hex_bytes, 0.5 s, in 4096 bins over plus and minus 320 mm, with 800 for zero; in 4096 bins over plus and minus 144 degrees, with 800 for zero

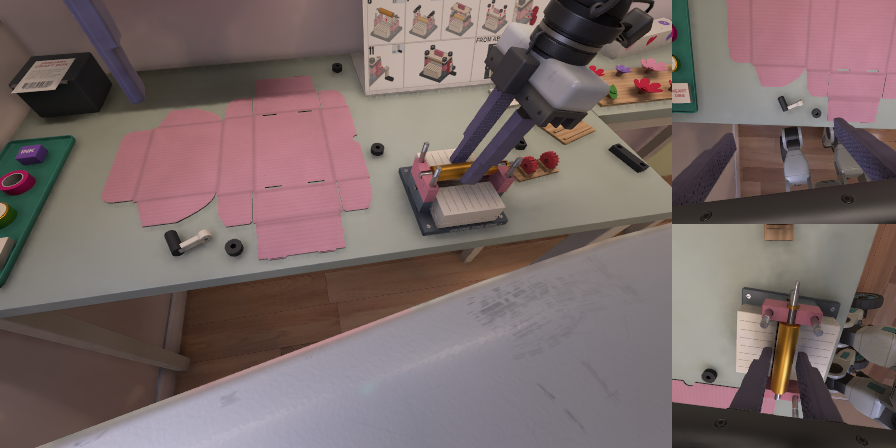R 196 312 307, -21 98 -3, 16 0 -99, 32. L -244 141 214, 0 100 0, 94 0 33, 128. Base. Head -20 57. Camera 386, 0 84 54, 100 0 0

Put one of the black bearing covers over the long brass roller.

83E7F96B98008007FA6F9800800800800800800000800800800800800
